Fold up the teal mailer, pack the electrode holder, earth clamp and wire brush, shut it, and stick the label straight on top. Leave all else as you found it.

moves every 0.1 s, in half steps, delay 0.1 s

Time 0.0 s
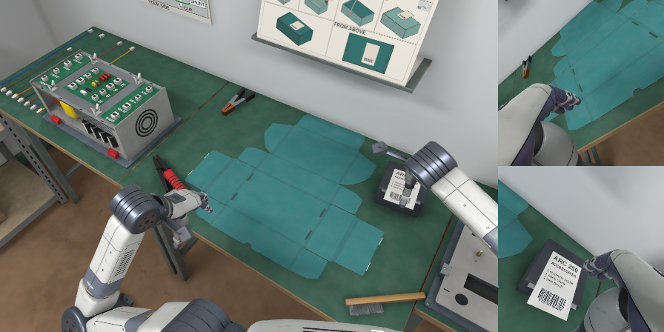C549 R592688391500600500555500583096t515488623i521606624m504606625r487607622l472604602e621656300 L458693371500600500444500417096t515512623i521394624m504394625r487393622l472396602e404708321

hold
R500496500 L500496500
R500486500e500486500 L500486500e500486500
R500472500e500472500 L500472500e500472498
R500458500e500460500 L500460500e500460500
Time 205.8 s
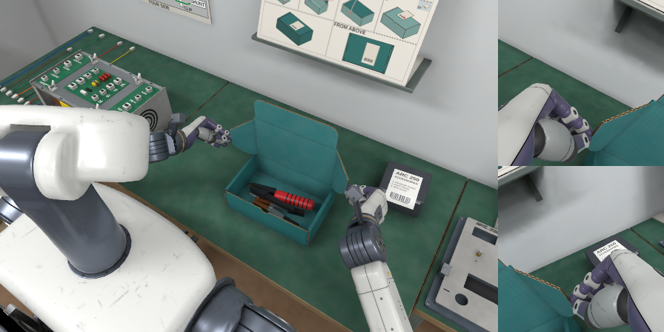C549 R552685386469553579593500537000t515543623i520549625m504549625r487547622l472549609e559682260 L479685434585553504504501400000t515457624i521451625m504451625r487453621l473451610e356670403

R450506508500522500500t502510496i500492497m501496498 L530504457500478500500t502490496i499507497m500504498
R455510516500518502500t502511496 L534510464498482500500t502488496i499508497m500505498
R459512526500512502500t502512496i499491496e460540552 L543514474498488500500
R464514538 L549514482t502494498i500506498m500503499
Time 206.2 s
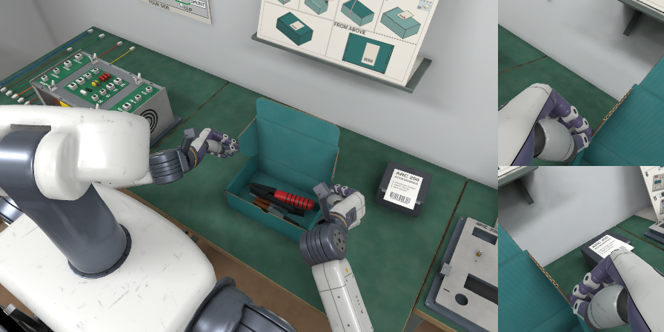C549 R543685388481553583598500522000t514543623i522549625m505549625r487547622l472549609e547695269 L484685426584552517520500402000t514456624i521450626m504451626r487453621l473451610e369685399

R468516546t502507498i498493498m500497499 L554514490
R474514547t502504499i498495498m500498499 L554514496e556522501
R480512547 L552512502e552514504
R486512547t502504499i499497499m500499499r500504500l500504500 L550510508t502499500i499500500m500499499r500496500l500496500e548512504
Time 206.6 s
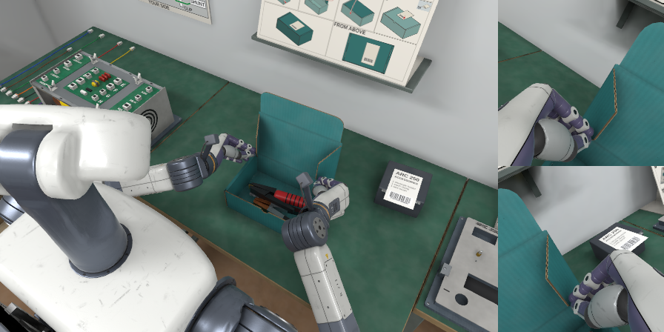C549 R537688397482553583598500521000t514543624i521549625m504549625r487547622l472549609e541701279 L495688424583553518521500402000t514457624i522451625m504451626r487453621l473451610e382693398

R494510546 L545510514e542508504
R502506546t502507498i500497499r500503500 L541508518t502498499i499501499e538504506
R508504548t502508497i500495498m500498499 L539502526t502493498i499504498m500501499e536500508
R516502549t503509497 L538500534t502490497i499506498m501502499e535496512
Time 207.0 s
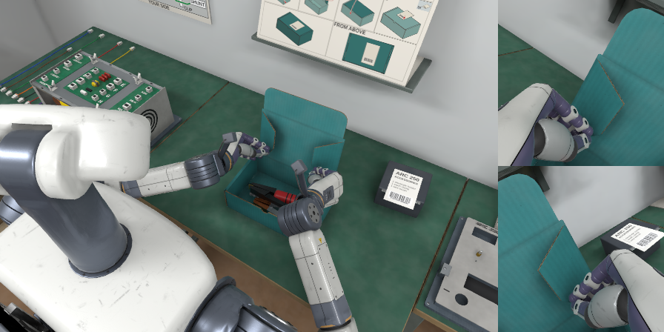C549 R536690407482553583598500521000t513543624i521550626m504550625r487551622l472552609e539702288 L504690427583553518521500402000t514458624i521449626m504450625r487449621l473447610e391694399

R516500539t502506498i499496498m500498499 L530500533e525494511
R511500520t502500500i500501500m500500499 Lt502497499i500503499m500501500e512496505
Lt502499499i500502499
Rt502501499 Lt501500499i501501499m500501499
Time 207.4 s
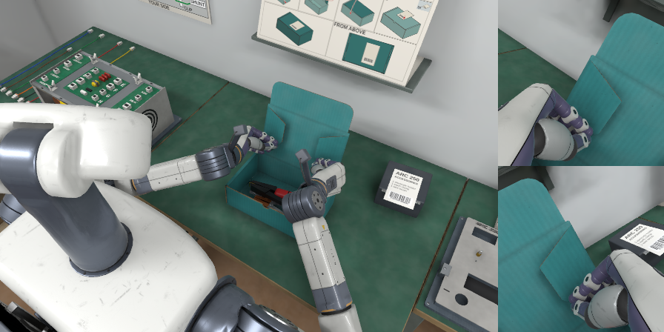C549 R538690413482553583598501521000t513542624i521548625m504550625r487551622l472553609e539701295 L509690432583553517520500402000t513457624i521450625m504450625r487449621l473447610e397693401

Li501499500
Rm500499500 Lt502497499
Rt501503499 Lt502496499i500499500
R502500504i501502500 L504500506
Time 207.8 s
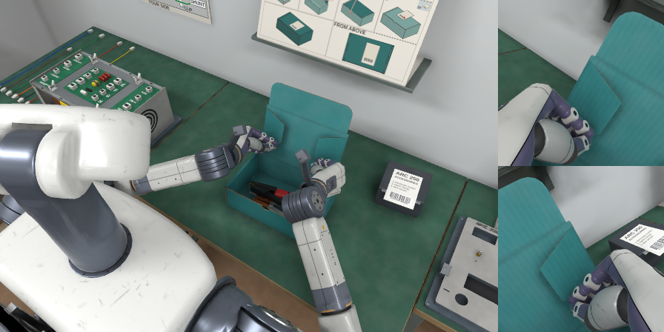C549 R538690413482553583598501521000t513541623i521548625m504550625r487551622l472553609e539701295 L509690432583553517521500402000t513460624i522452625m504450625r487449621l473447610e396693401

R504500508t501502499 L509500512t501496499i500498500
R506500510 L509500512
hold
hold
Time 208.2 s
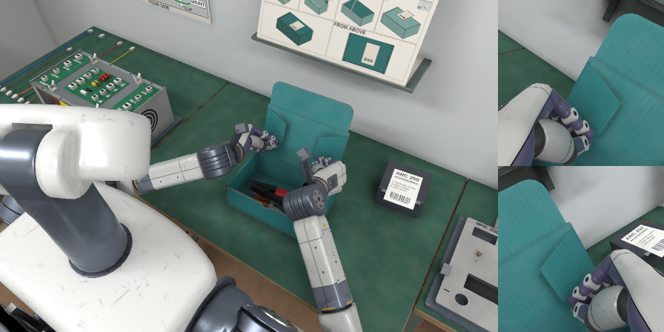C549 R539690414482553583598501521000t513540623i522547625m504550625r487551622l472553609e540701296 L510690433583553517521500402000t513460624i521452625m504450625r487449621l473447610e397693401

L500500502
Ri501503501 Lt501497498i501497500
R498502500 L498500500i501496501
R483502473506502500500 L479498473500502502500t501503500i502491502m500495501r500494501l498494501
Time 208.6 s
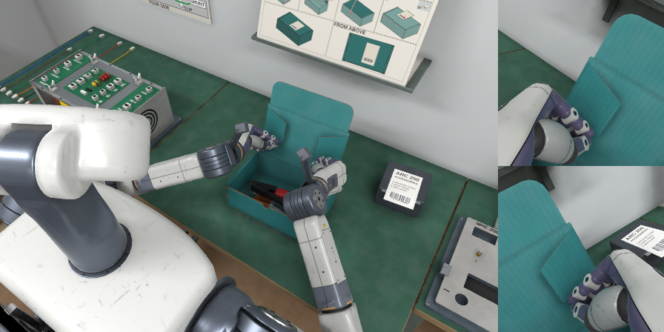C549 R539690414482553583598500521000t513540623i522548625m504550625r487551622l472553609e540701296 L510689434583553517520500402000t513460624i521452625m504450625r487449621l473447610e398693401

R461498440514506501500e471522439 L453492438500504504500t500518502i503477504m499482503r499481502l498485502e459504490
R450482450524508505500e460526452 L438488417500506504500t500530501i502464503m500470503r499470501l499474501e449502486
R452464492530506505500 L436484415500506506500t500529500i501468500m500477500r501477499l501473499e451502484
R455456528534506504500i500502500 L447472430502510510500t501518499i500478496e466494498
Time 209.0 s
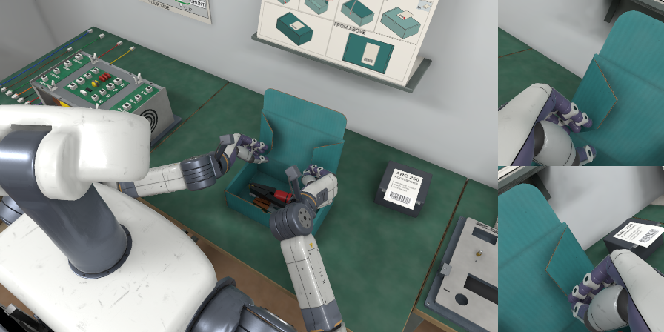C549 R531687406484541590599500517000t513541623i522548625m504550625r487551622l472553609e534705287 L500687420582555515518501402035t513480625i524430629m504428628r486427623l471428612e391694399

R460452544536506506500 L462454450507514516500i498484493m500492498r501493499e487482519
R462450546536506506500e458512544 L483436477515518521500t501501500i497491495l501497499e514470541
R462450542534506504500e472504547 L502422504519520523500i498499499e537456558
R475466527524504503500e481502533 L515416521521520525500i500505502e547446566
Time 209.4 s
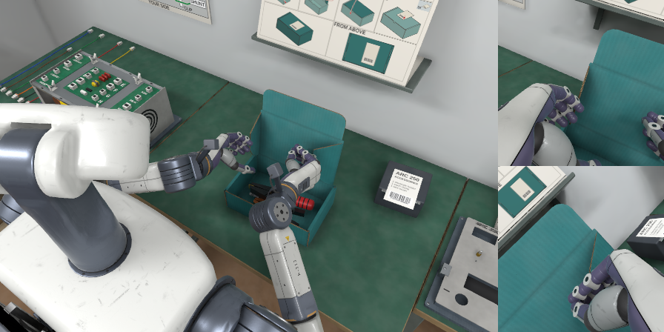C549 R523675415488517598599500513000t513541623i522548625m504549625r487551622l472553609e524708294 L493677412577563512507510401062t514491624i521410623m504417626r488417622l472415610e388690402

R491488512e491500512 L519416525521520525500e549440564
L519416523521520523500t501499500i500504501e547436558
L517416521521520523500e544430552
L517418523521520525500
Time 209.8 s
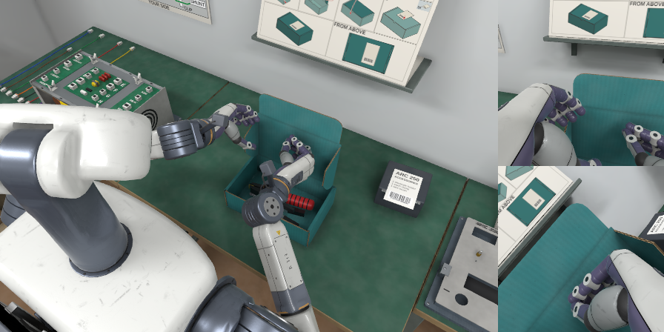C549 R521672417489509599599500511000t513541623i522548625m504550625r487551622l472553609e521708298 L497659417566574512489525404059t515491624i521416625m504417625r488416622l473414609e398678415

L521418525521520523500
L533424528521520523500
L550432532521520523500
L570450535519518519500
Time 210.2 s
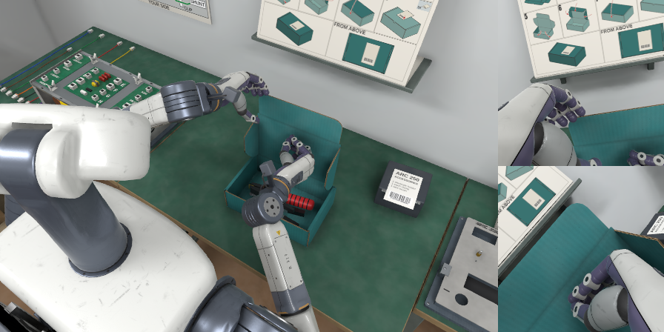C549 R521672417489509599599500511000t513541623i522548625m504550625r487551622l472553609e521708298 L502643423554583515470536412058t515490624i521417625m504417625r488416622l473414609e407663424

L590468536517518513500e558454509
L600484537513516511500e558464503
L600494537510514510500e560470497
L586520536508510506500
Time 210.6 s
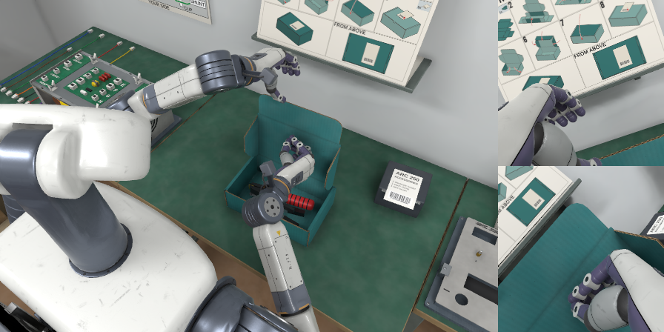C549 R521672417489509599599500511000t513541623i522548625m504550625r487551622l472553609e521708298 L521637431546587518455541421058t515490624i521417625m504417625r488416622l473414609e420652427

L568550533508508504500
L537548522
L512524509
hold
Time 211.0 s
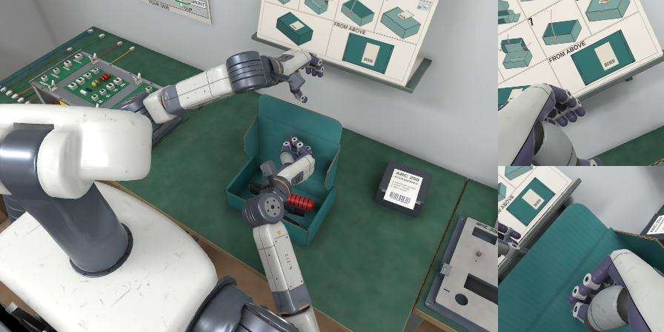C549 R521672417489509599599500512000t513541623i522548625m504550625r487551622l472553609e521708298 L533644437544588520449542425058t515490624i521417625m504417625r488416622l473414609e427652425

Ri501503500
L500502500
hold
L500502502
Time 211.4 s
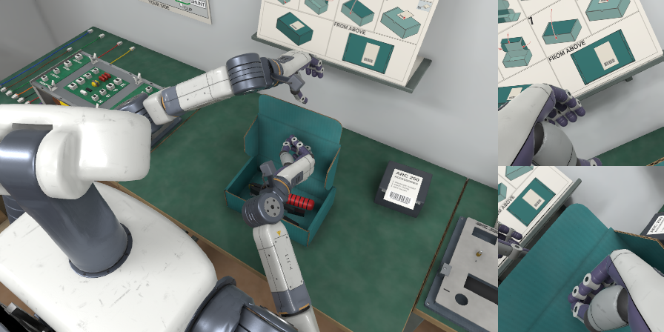C549 R521672417488509599599500512000t513541623i522548625m504550625r487551622l472553609e521708298 L533644436544587520450543425058t515490624i521417625m504417625r488416622l473414609e427653425

hold
hold
R496500492 L474506461
R491500486502500502500 L453512428498498500500
R491500488 L453510430498498502500
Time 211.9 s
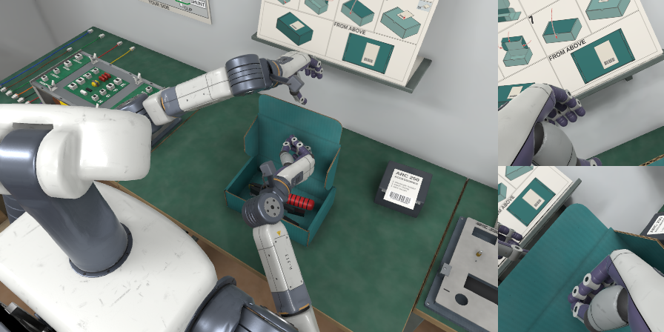C549 R520672417488509599599500512000t513541623i522548625m504550625r487551622l472553609e521709298 L531645434544587520450543425058t515490624i521417625m504417625r488416622l473414609e426654425

L468508453496498504500e494504500
L480512467494500504500e496502500
Rt500502499 L483518471e494506498
L483524471494500504500t500505501
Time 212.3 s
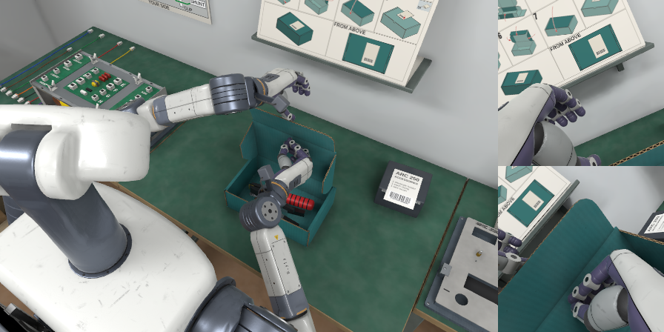C549 R519672415488508599599501512000t513540623i522547625m504549625r487551622l472553609e520709296 L523647422543588518450540423054t515486624i521417625m504417625r488416622l473414609e424656425

L483530473492500506500
Rt501502499 L487534479490502506500t500508500
R502502506 L491538484488500509500t500508500
R502508506 L493544486486500509500t500509500
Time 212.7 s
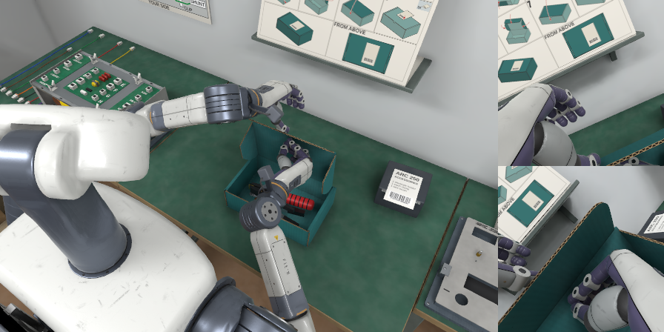C549 R519672415488508599599501512000t513540623i522547624m504549624r487551622l472553609e520709296 L519652417540590514449535421053t515485625i521417625m504417625r488416622l473414609e423659424

R502514506 L496548490488500509500t499510500
R504522506 L498548496488500509500
R504530506 L502548500488500509500t499510499
R504536506i501505501e502502490 L504546504488502509500t499511499
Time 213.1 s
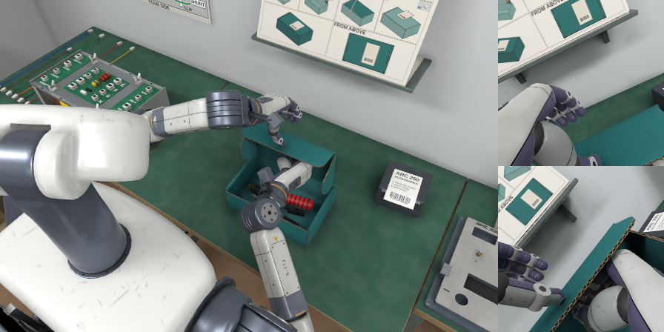C549 R519674415488508599599500512000t513539623i522546624m504548624r487551622l472553609e519709295 L518660414535594506447524419055t516487625i521417625m504417625r488416622l473414609e422663422

R504536508 L506544508488502509500
R504532506 L509540512488500509500
R504530506 L509538512488500507500
R504518504 L506524510t498501500
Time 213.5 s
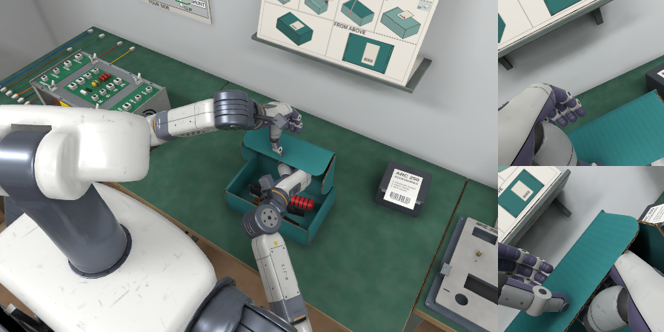C549 R519681416488508599599501512000t513539623i522547624m504549624r487551622l472553609e519710292 L518668415529596497446514417064t516496624i521417625m504417625r488416622l473414609e422666421

L502512506498500502500t498498501e496498502
Lt499496501
Lt498495501
R500504496i501505501 L500504500t499493500i500506500m500505500r500505500l500505500
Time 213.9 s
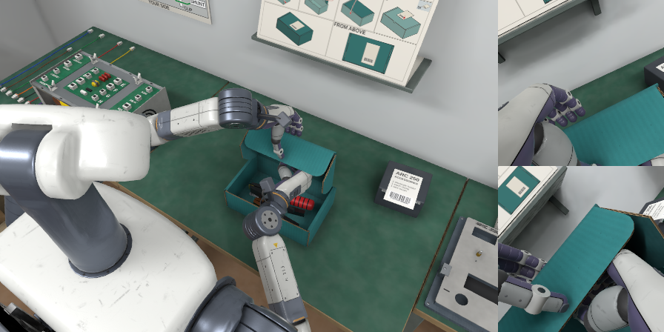C549 R520683416488508599599501512000t513540623i522547625m504549625r487551622l472553609e519710292 L519671416527596493445510417065t516497624i521417625m504417625r488416622l473414609e422666421

R492520464498500500500t500497501i502508502m500505501r500505500l500505501 L496506490t499488500
R485534427496500498500t500488501i501517502m500513501r500511500l499512501e496504422 L491506480m500505500r500505500
R476530403492500498500t500482501i501521502m500518501r500514500l500515501e498500406 L493506480t500494500i500501500m500502500r500505500l500505500
R469518397490500498500i501518500m500515500l500511500e496494404 L495508488t501492499i500506500m500504499r500507500l500507500
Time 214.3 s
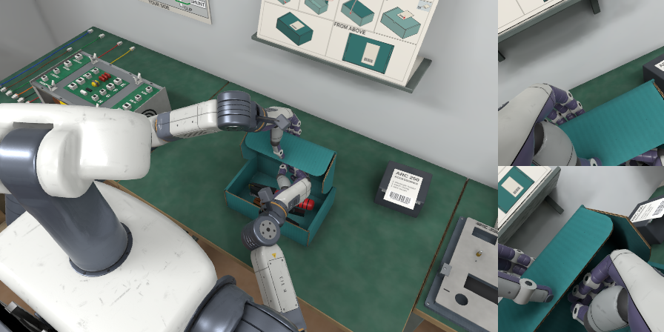C549 R518687409489510599599500512002t513537623i523553627m504554625r487555622l472557610e518711283 L518671414527596493445510417051t515487624i521422625m504421626r488421622l473419609e421666421

R473510397488496499500i499511499r500510500l501508499e505482402 L495512488t502478496i500513498m500508498
R487506394484492497500t501498501i498504499l501505499e527470395 L491516484t503464491i499520496m500511497r500505499
R509500395484490495500t501500500i498501499e555452393 L489522480t502469492r500505499
R531498400484486491500t501501500e581430394 L487524479502500498500t501482495i499515497m500509499r500504499l500505500
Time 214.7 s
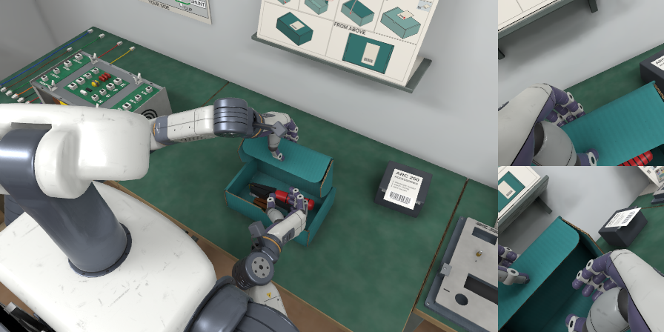C549 R513690386486519597599500514033t513522624i523571626m504569625r487569622l472570609e520707262 L516673411527596494445510417031t516474623i521429624m504428624r488427622l473426609e420668420

R558494415481484485500t501501500i500499500e608406405 L485528477504500498500t499497500i500510499m500506501r500502500l500509500
R565494439483486485500e607400429 L485532477504500498500t499503501i500506500m500504501
R543496472492492490500e564436463 L489528486t499504501i500502501m500501501
R516502493t501501500i499499499e520478489 Lt499503501i500498501m500499501
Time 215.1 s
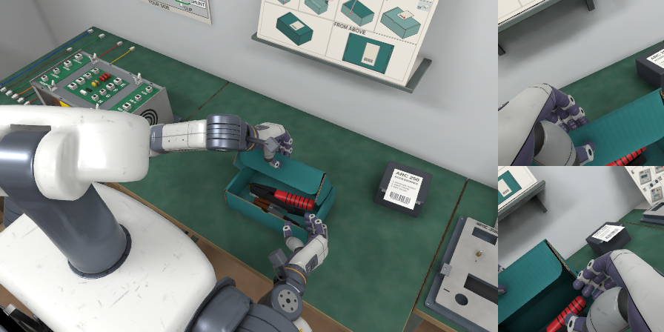C549 R523690367479533592597493524031t514523624i522570626m504569625r487570622l473572609e540689242 L513676405530595496446514417020t516471623i521437624m504434624r488430621l473433609e417671419

Re502500498 L500510504t499502501i500497501
Lt499503501i500497501m500499501
Lt498502500m500499500
Lt498502500m500499500r500499500
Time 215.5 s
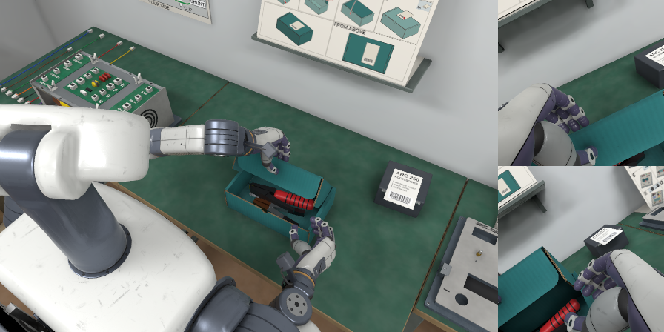C549 R525690366478534592596492526030t515524624i521569625m504569625r487570622l473572609e542686241 L512678405529595496446513417027t516476624i521435625m504433625r488430621l473435609e417672419

Lt499501500i500499500
Lm500499500
Lt499500500
Lt499500500i500499500r500499500
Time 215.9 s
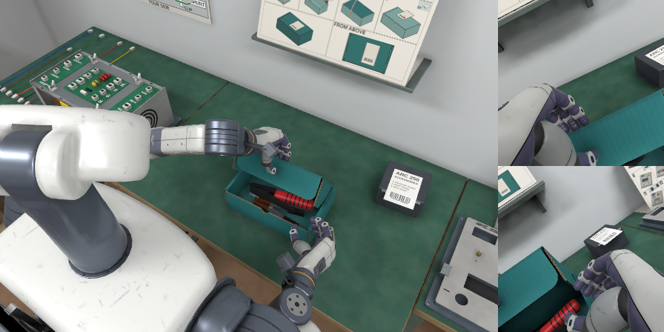C549 R525690366479534592596492525030t515524624i521569625m504569625r487570622l473572609e542687241 L512678405529596496446513417032t515480624i521433625m504432625r488429621l473435609e417672419

hold
hold
hold
R528498499496494494500 L496520492516498493500r500499500
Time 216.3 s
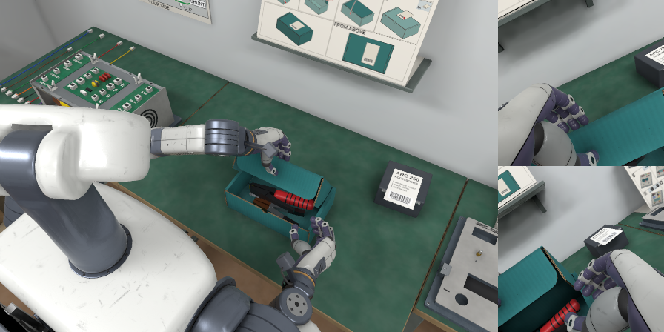C549 R525690366479534592596492525030t515524624i521569625m504569625r487570622l473572609e542687241 L512678405529596496446513417034t515481624i521432625m504431625r488428621l473435609e417672419

R558498495490490490500 L487536481529498485500
R570498495487490489500 L483542475533500480500
R568500495489490488500 L483542475533500480500
R564496499489490488500 L485540479531500481500t500499500e463530480
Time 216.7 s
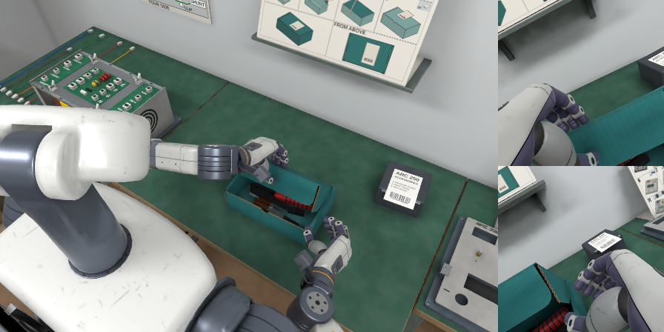C549 R534690365476540588594488531030t515524624i521569625m504569625r487570622l473572609e553675239 L510683402538592512448531420035t515481624i521432625m504431625r488427621l473435609e412677416

R562492501491492488500 L487540481529500481500e465526482
R562492503491494488500 L489538484525500483500
R558494503492494490500 L489538486523500485500
R536494504496496494500 L489540484512500493500
